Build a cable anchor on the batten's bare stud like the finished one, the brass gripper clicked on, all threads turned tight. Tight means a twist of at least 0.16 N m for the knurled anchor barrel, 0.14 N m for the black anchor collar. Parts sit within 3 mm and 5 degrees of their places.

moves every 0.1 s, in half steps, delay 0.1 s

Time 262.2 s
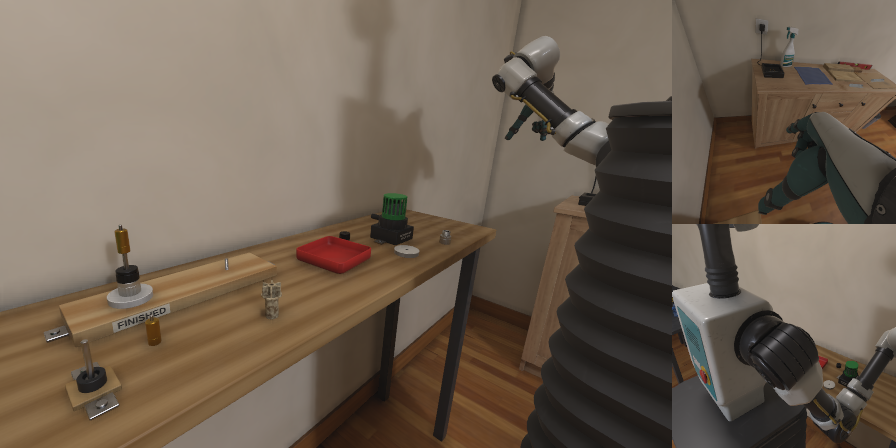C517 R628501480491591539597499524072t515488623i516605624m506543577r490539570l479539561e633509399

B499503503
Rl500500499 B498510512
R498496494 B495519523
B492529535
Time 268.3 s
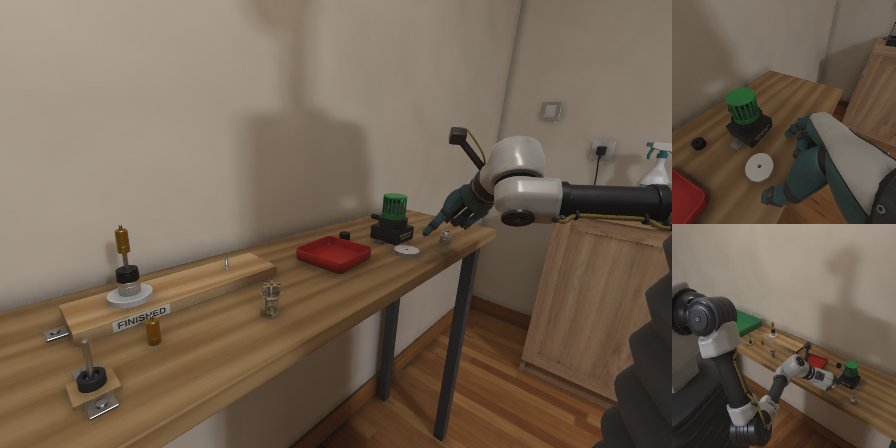C517 R548551416446580528547500588055t515499624i516594625m506543574r490540566l479539560e630513339

R471544514t500518501i500481501m500500498r500500497l500500498
R473538512t500502500i499500500m501500500r500500499l501500500
R475534512m500500501
R479526511t500492499m500500501r500500501l500500501
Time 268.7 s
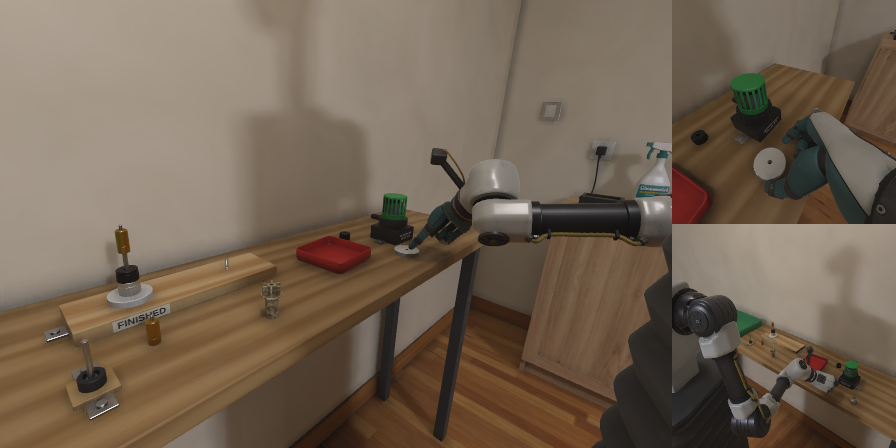C517 R543560419446580528547500588041t515508625i515585626m506543573r490540565l479539559e622515339

R483522507
R488514503
R492510501
R494504502
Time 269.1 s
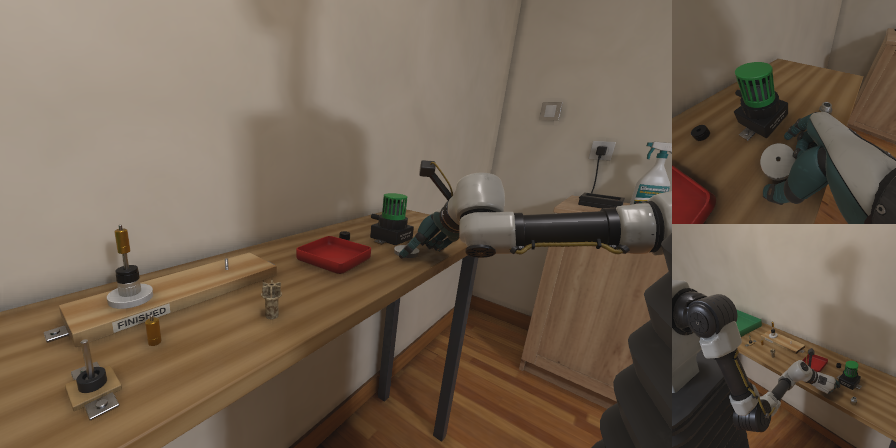C517 R540565420446580528547500588050t515503624i515591625m506544574r490540566l478539559e619516339

hold
hold
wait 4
R502500498t499500500
hold
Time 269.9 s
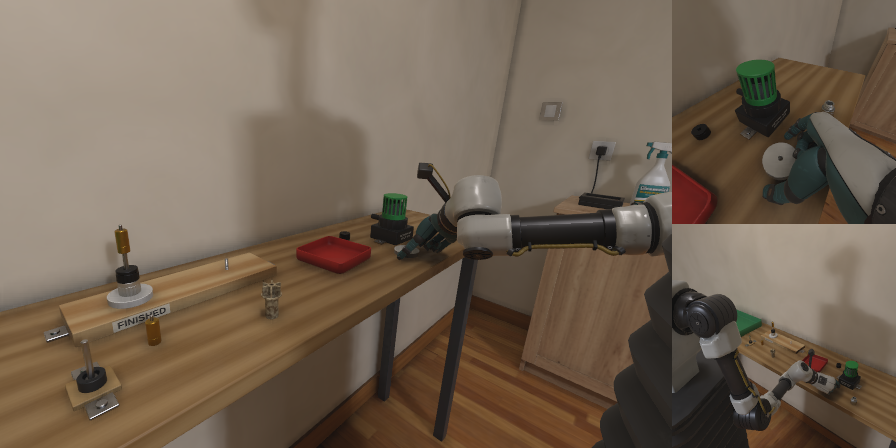C517 R539565421446579528547500588050t516502624i515591625m506544574r490540566l478539559e618516339

hold
hold
Rt499505500i500494500
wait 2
R498498500t499505500i500494500
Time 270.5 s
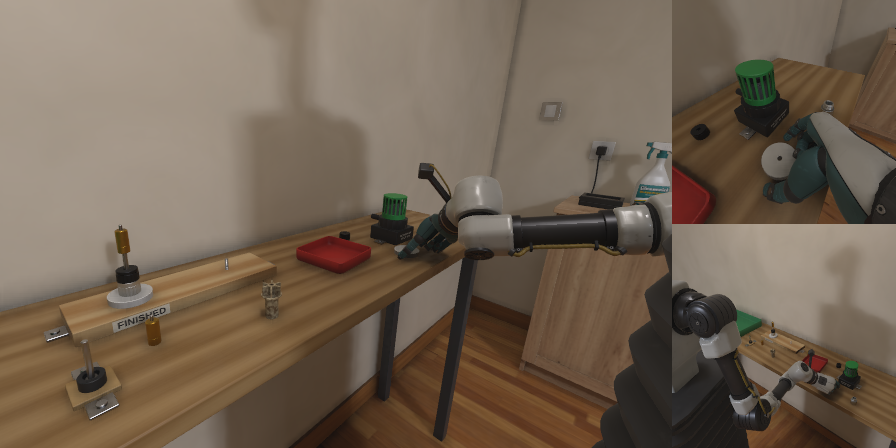C517 R540565421446579528547500588045t516505624i515587625m506544574r490540566l478539559e618516339

Rt499505500i500494500
hold
Rt499504500i499495500
Rt499504500i499495500
Rt499504500
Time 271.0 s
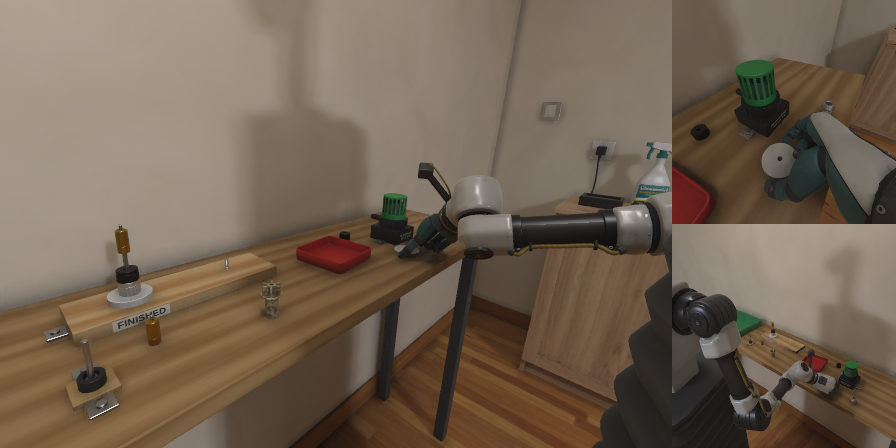C517 R540565421446580528547500588037t516510624i515581625m506544574r490540566l478539559e618516339

Rt499504500i500495500
R498500498t499504500i500495500
Rt499499500i500499500
Rt500507499i501493499m500500499
Rt500515498i501486498m500500497r500500497l501500497
Rt501521497i502480496
Rm500500497r500500497
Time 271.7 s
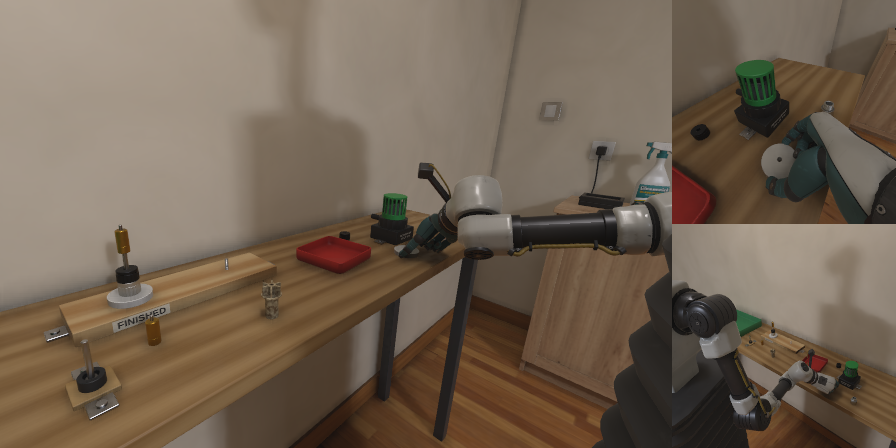C517 R540565421446580528547500588032t516513624i515578625m506544572r490540564l479539557e618516339

Rt501521497i502479496m500500497r500500497l501501498
Rm500500497l501501498
Rm500500497r500500497l500501498
hold
R498494498m500500497r500501497l500500498
R498484498
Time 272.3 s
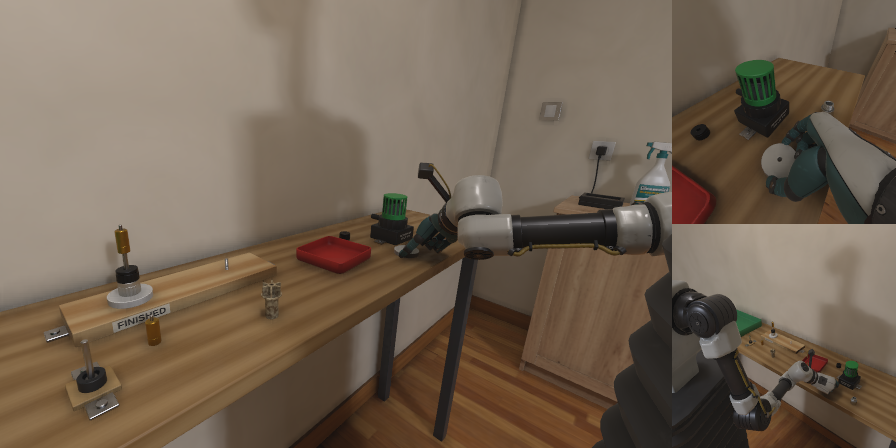C517 R540565421446580528547500588032t516514624i515577625m506544567r490540559l479540554e618516339

R492470497500496500500m500500497r500501498l500501498
R484456495500492500500
R465452488500486500500m500501498r500501498l500501498
R441454478500478500500
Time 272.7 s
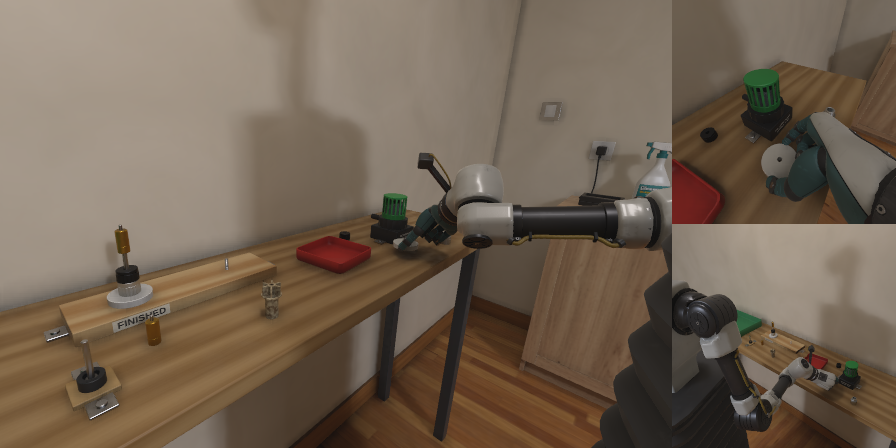C517 R537558420445580525543500591032t516514624i515577625m506544564r490541557l478541552e619516339

R420462470500470500500
R408472466502464500500m500501499r499502499
R402480465502462500500
R404484465500460500500
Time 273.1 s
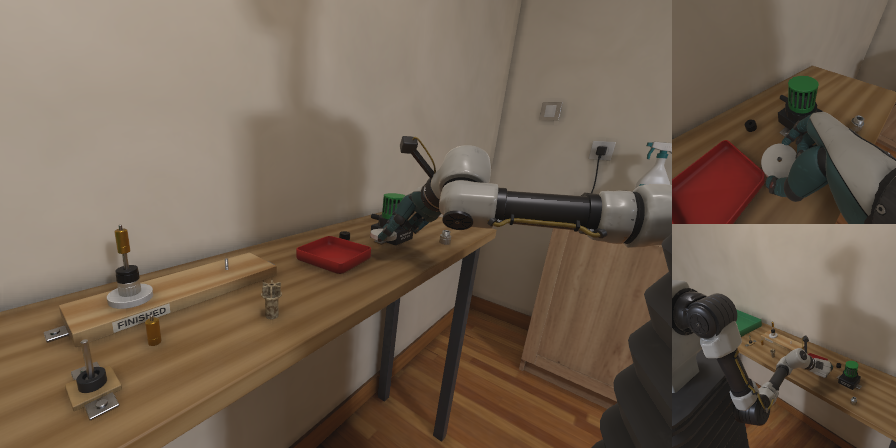C517 R520553413441580513521500598033t516514624i515577625m506545563r490543556l478541551e610517337

R408486468500458500500
R410488468500458500500
R414488470500460500500
R414488468500460500500
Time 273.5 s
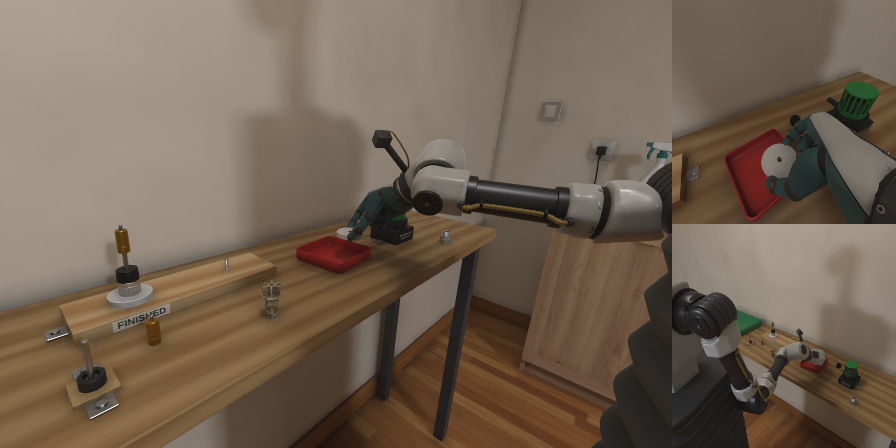C517 R502551407440580496494500600033t516514624i515577625m506545563r490543556l478541551e598517337

R414486468500460500500
R412486468500458500500
R410488468500458500500
R406488468500460500500
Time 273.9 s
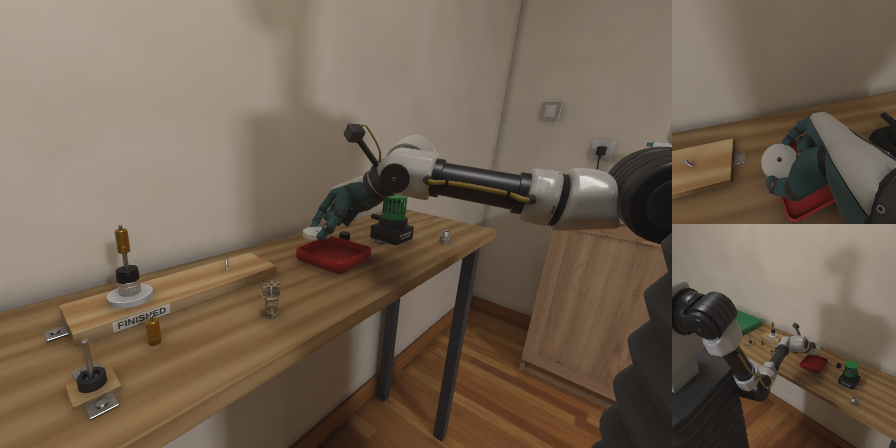C517 R485549400443580480467500594033t516514624i515577625m506545563r490543556l478541551e586514339

R404486465500462500500
R404486465500464500500
R414492466500468500500
R428496473502474500500
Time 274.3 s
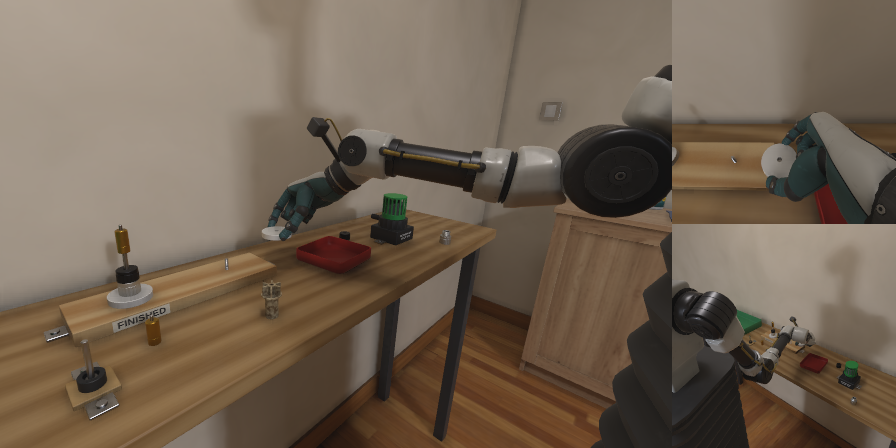C517 R466548393450580466445501583033t516514624i515577625m506545563r490543556l478541551e570507342

R445504476500482502500
R463508483500488502500
R483510491500494500500
hold
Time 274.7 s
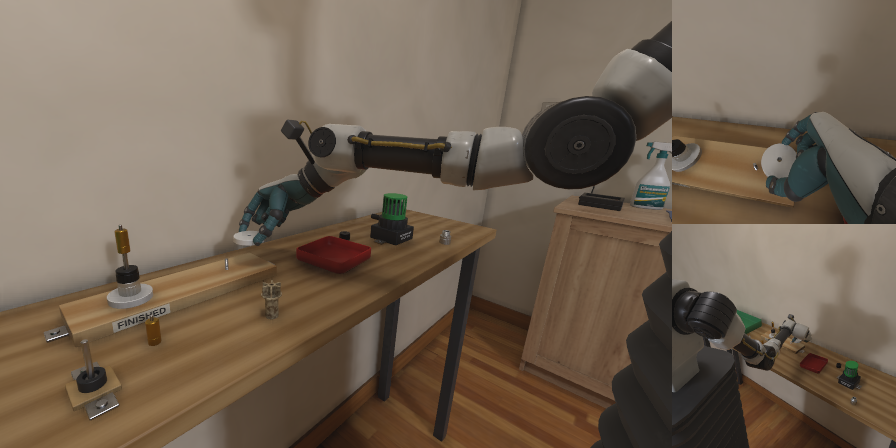C517 R458550390453579461437500577033t516514624i515577625m506545563r490543556l478541551e562501344

hold
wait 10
R500496496
R497496492
R493496487
